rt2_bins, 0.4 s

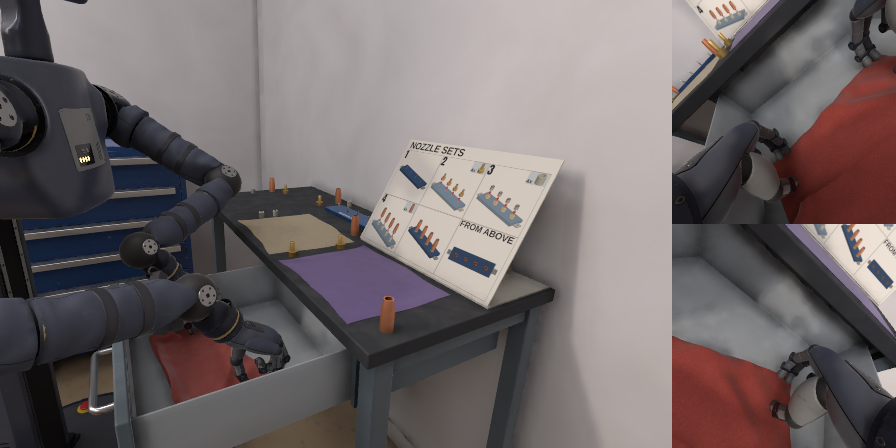R 455 -227 664, 0 0 -100, 93 38 0, 32, tips 15 23 124, 24 70 125, 6 70 125, -10 40 66, -22 39 60. L 325 -46 665, 0 0 -100, -93 -37 0, 31, tips 15 -24 125, 23 -70 125, 6 -70 126, -10 -40 66, -21 -39 59. Base. Camera 496 -831 1147, 15 94 -30, 99 -14 3

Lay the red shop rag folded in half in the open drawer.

0 128 128 128 128 128 128 193 128 132 128 128 126 128 128 125 128 128 128 128 128 128 128 128 128 127 128 128 128 203 128 123 128 128 132 128 128 132 128 128 128 128 128 128 128 128 128 128
